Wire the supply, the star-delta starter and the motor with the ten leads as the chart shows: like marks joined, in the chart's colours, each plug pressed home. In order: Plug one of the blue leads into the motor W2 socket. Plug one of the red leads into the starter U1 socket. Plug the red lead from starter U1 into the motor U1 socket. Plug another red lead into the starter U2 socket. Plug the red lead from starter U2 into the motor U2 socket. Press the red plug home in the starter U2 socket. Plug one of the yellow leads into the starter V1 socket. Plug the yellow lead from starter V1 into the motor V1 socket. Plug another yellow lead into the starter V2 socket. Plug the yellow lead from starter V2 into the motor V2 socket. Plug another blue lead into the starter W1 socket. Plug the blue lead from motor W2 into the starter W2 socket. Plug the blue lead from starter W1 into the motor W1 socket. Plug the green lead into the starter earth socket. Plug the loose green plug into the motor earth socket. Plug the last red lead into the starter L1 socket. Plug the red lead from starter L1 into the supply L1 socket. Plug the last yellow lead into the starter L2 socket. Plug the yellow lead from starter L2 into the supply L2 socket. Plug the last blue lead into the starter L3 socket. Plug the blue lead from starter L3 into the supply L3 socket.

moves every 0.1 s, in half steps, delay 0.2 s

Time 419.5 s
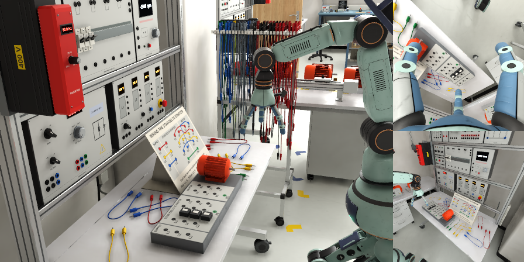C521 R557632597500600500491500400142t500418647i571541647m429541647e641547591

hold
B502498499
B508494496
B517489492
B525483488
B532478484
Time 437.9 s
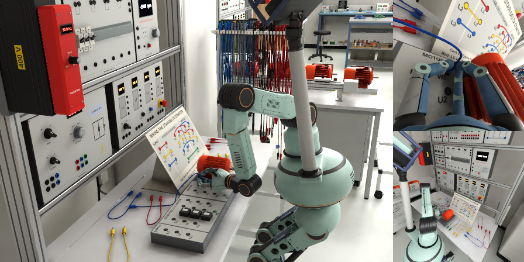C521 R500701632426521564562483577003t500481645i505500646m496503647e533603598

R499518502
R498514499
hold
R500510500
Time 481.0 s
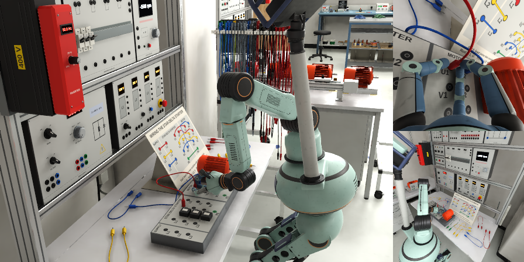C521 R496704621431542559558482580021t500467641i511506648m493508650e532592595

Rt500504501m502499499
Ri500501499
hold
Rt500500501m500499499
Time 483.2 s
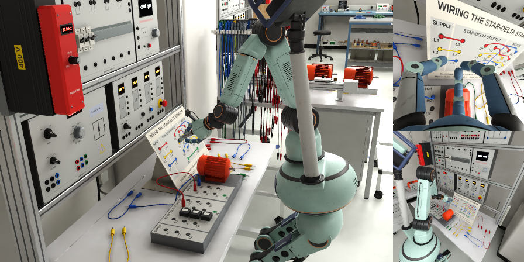C521 R483660650434558547563509577021t500467646i510507645m492505647e567551637

R493456608504492499500
R514474613506494493500
R536494611506496487500
R551508609506498481500
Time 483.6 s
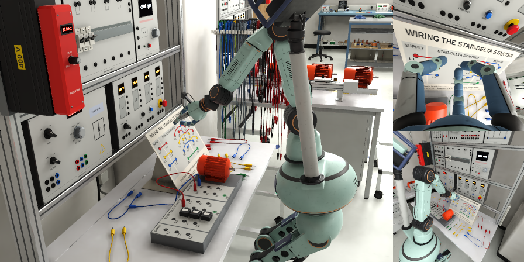C521 R479649673431557544558509581021t500467646i510507645m492505647e578548644

R559516603505498476500
R561520602504500474500
R563524602502502473500
R563526602500502473500
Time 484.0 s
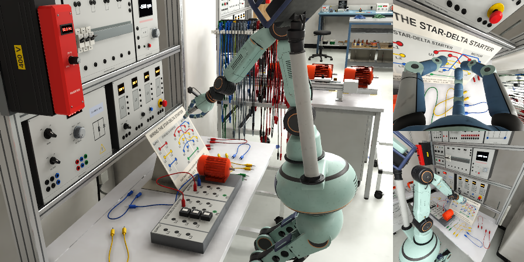C521 R490651697439566544557498582021t500467646i510507645m492505647e583547645

R563526602497502476500
R565526605494502477500
R565526603492500479500
R565528603491498481500
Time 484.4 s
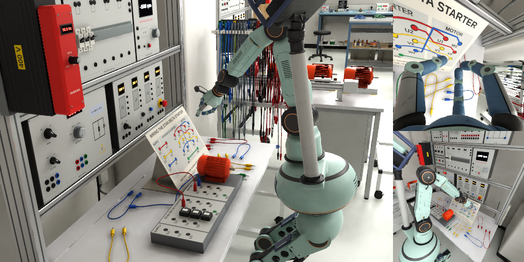C521 R505656722455578543556487582021t500467646i510507645m492505647e579548650

R567528604491494483500
R565528605491490481500
R555534602490488478500
R544548599488482476500
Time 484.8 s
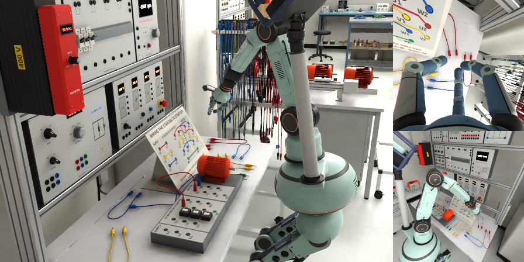C521 R519662744464587535549486586021t500467646i510507645m492505647e574553664

R517572582487474475500
R491592564483464472500
R463602539484458470500
R444604519484454470500
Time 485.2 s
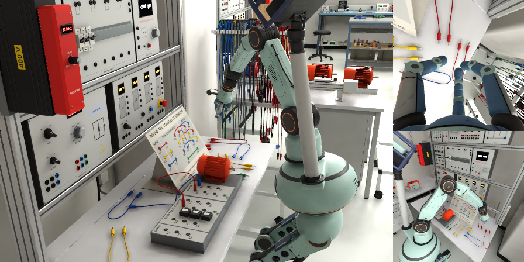C521 R524674761475594521532488594021t500467646i510507645m492505647e569561681

R437606508486452471500
R441602503487454473500
R458578500491468483500
R477554499497484491500
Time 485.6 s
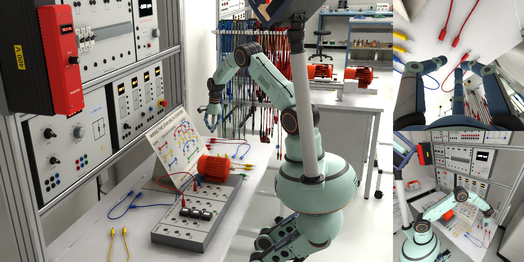C521 R513697765493600503496496600021t500467646i510507645m492505647e555584699

R494526500
R498508501
hold
R498500499500500500500
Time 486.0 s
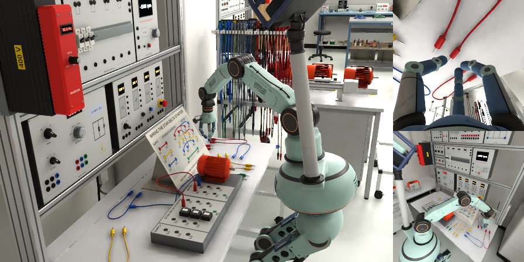C521 R509707765500600500484500599021t500467646i510507645m492505647e549597704

hold
hold
Rt500499500i497497501
hold
Ri497497501
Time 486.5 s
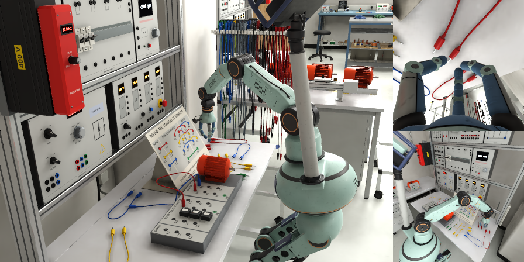C521 R509707764500600500484500599021t500467646i510507646m492505647e548597704

hold
hold
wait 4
R481522494
R463542491500498500500
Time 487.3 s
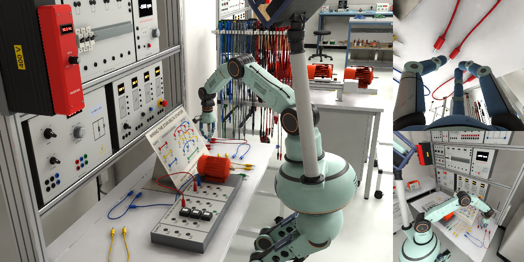C521 R509707764500600500484500599019t500466646i507504647m492505647e549597704

R473546494
R492538500
R500528500
R500520500
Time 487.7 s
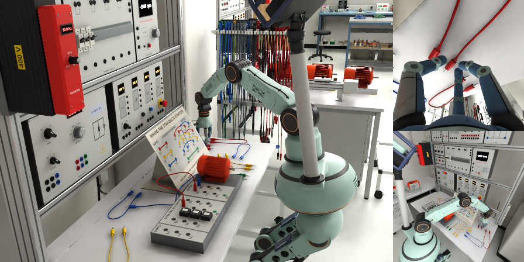C521 R504714763500600500483500599019t500466646i507504647m492505647e545603704

R500512500
Rm499501500
Rt500501500m499502500
Ri500501501
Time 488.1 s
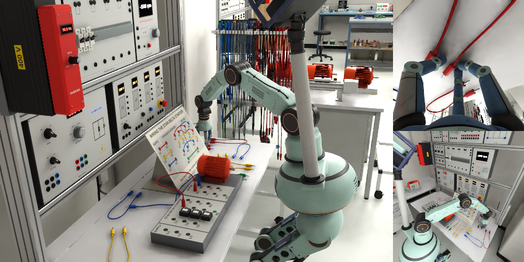C521 R504718763500600500483500599018t500466646i507504646m492504646e545606705

R501510498t500504500i497498500m504498500
hold
Rt500504500
R501512496t500504500m504498500
R501514496t500504500m504499500
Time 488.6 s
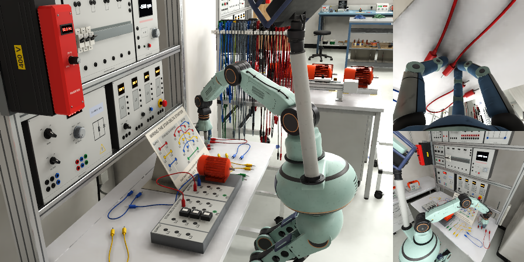C521 R504718764500600500483500599014t500469646i506503647m493503647e545606705

Rt500504501
Rt500504501
R501512496t500505501
R501508496t500506500
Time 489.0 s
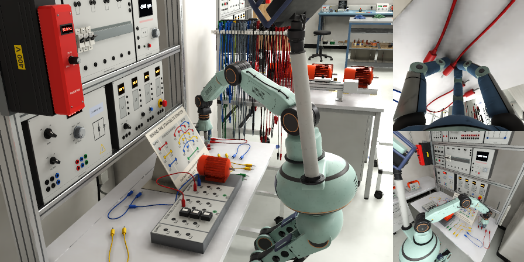C521 R504718764500600501483499599011t500474647i506502647m494503647e545606705

R501504498t500504499
R501502498t500504498i493497496m507496496
R501494498t500508496i488494493m512493492
R501486498t500511495i484492489m516491489
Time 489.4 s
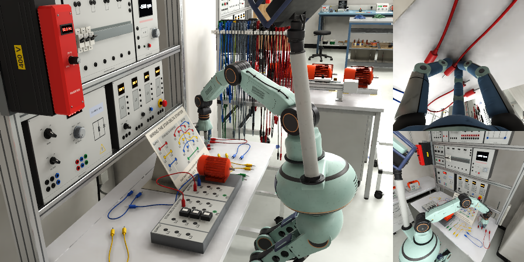C521 R504717763500600500483500599009t500478647i507503648m494504648e545605705

R500476500
R499470502i484493490m515491490
R500468500t500509497i486494493m513492492
R500470500t500507497i488496494m511494493
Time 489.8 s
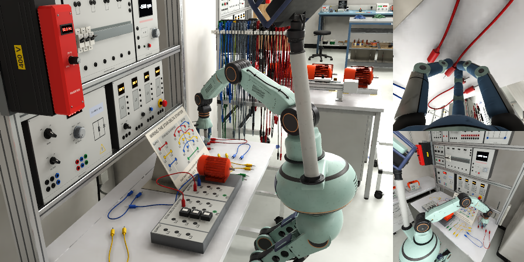C521 R504714763500600500483500599006t500479646i506501646m495503647e545603704

R500482500
R500494500i488495493m512493493
hold
hold
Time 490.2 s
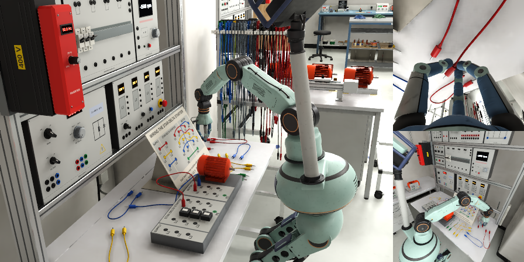C521 R504709763500600500483500599006t500479646i506501647m494503647e546600703

R500462500t500511495i484493489m516491489
R499420502t500512495i482492488m518490488
R499384502500498500500t500512495
R502362501500496500500t500513494i481491487m519489486
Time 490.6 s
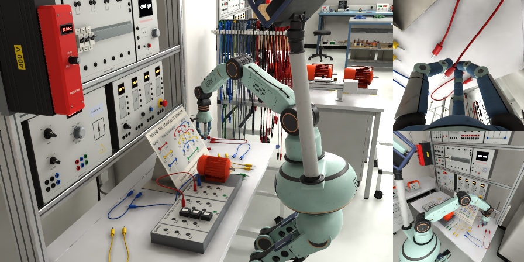C521 R504700763500600500483500599006t500479646i505501647m495503647e547595701

R512346493505496504500t500515493i479490485m521488484
R527342485510498509500t500512494i477492484m523489483
R553340470517498513500t500510495i476492483m524490482
R571342457524498518500t500497504i495503501m505501501
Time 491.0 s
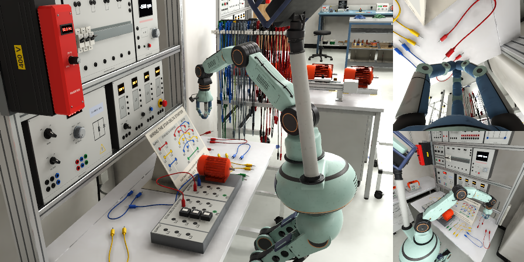C521 R507668762496600505481495598000t500487643i505497646m495499646e555577692

R579340453529498521500t500497504i499505501m502503501
R573340457533496522500t500499503
R548350471530496519500t500503501
R518412489517498511500t500505500
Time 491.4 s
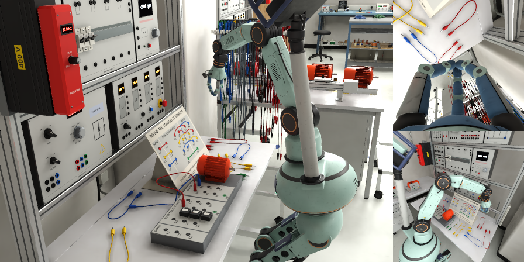C521 R522633753479594526482471594003t500484647i507500648m494502648e575552664

R500476500t500505500
Rt500506500
Rt500506500
Rt500506499
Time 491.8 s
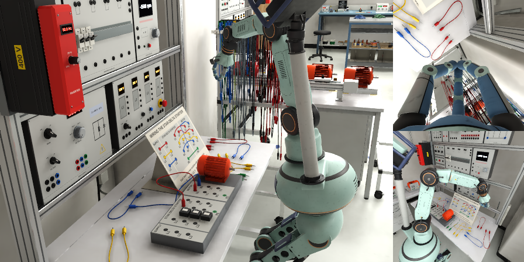C521 R524621752474591532483463591000t500490647i507502648m494503648e580549656

Rt500494499i500502499m495502500
R500500500t500494499
Rt500494499m497501500
Rt500494498m500500498
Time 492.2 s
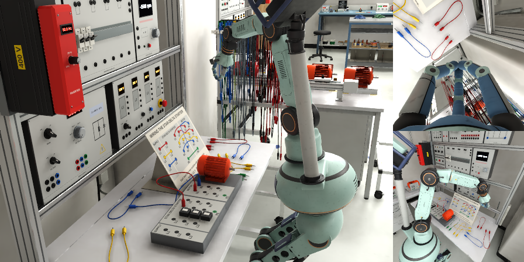C521 R524621752474591532483463591003t500489647i507503647m492505648e580549656

Rt500494499
Rt500492500
Rt500489501
Rt500489501
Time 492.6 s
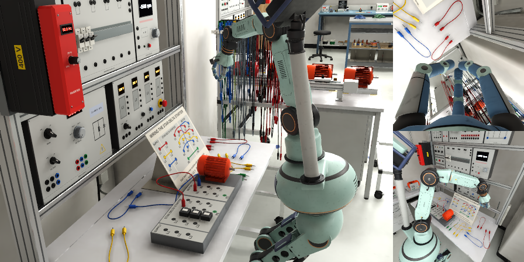C521 R524621752474591532483463591009t500481645i507504647m491505647e580549656

Rt500489501
Rt500493500
hold
hold
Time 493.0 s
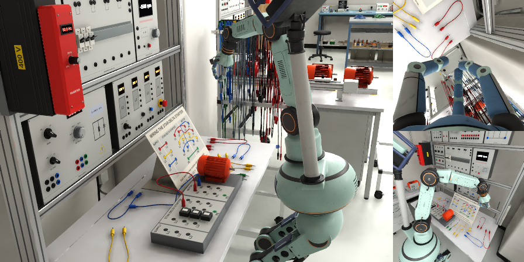C521 R524621752474591532483463591017t500468647i507504647m491505646e580549656

hold
R496524505
R492552512
R485582521
R482602526
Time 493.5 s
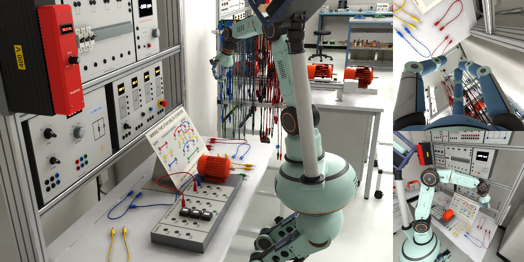C521 R524623752474591532483463591019t500466646i507504647m491505646e579549657

R482612526
R482614526498502499500
R482612526488510498500
R479614527475518494500
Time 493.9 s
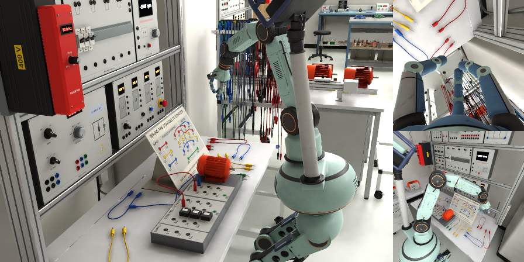C521 R520647758475591532483464591019t500466646i507504647m491505646e572555670

R479612527466526488500
R480614525462534480500
R478612518465534477500
R476614510473528479500
